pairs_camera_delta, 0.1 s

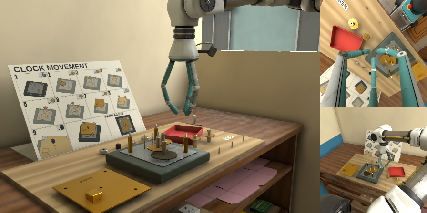R 66 12 882, 0 98 20, -47 18 -87, 24, tips 0 -18 200, 16 9 200, -16 9 199. Base. Camera 320, 0 -98 -20

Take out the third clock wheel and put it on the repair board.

position x=-42 y=+11 z=-41 rotation rx=+0.0 ry=-10.3 rz=-2.1 grip=-1 thumb thumb_x=+0 thumb_y=+0 thumb_z=+0 index index_x=+0 index_y=+0 index_z=+0 middle middle_x=+0 middle_y=+0 middle_z=+0 | base forward=+0 left=+0 turn_left=+0.0
